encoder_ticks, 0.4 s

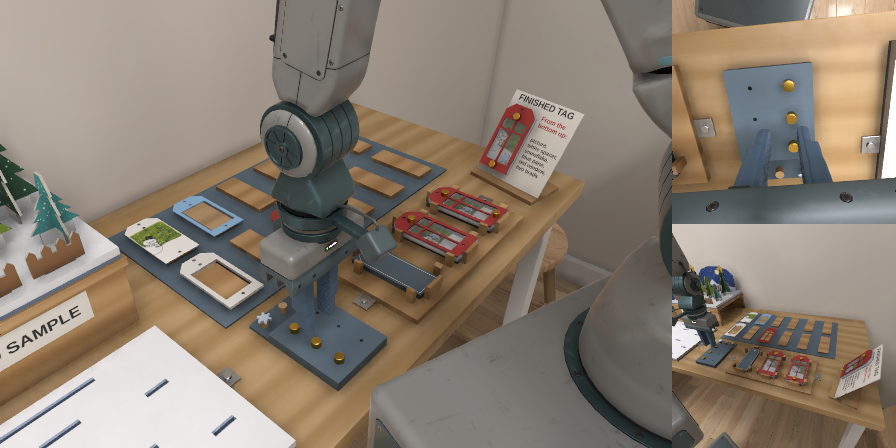R joints -35 31 -4 138 7 12 5, 345 174 55, 0 -1 -100, -34 94 -1, 24. Torso joints 561. Base. Camera -57 378 496, 71 -41 -58, -49 -87 1
1649,2400,2004,3614,2128,2183,2108,24,561,0,0,2048

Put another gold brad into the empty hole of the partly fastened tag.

1641,2406,2009,3612,2134,2178,2115,24,561,0,0,2048
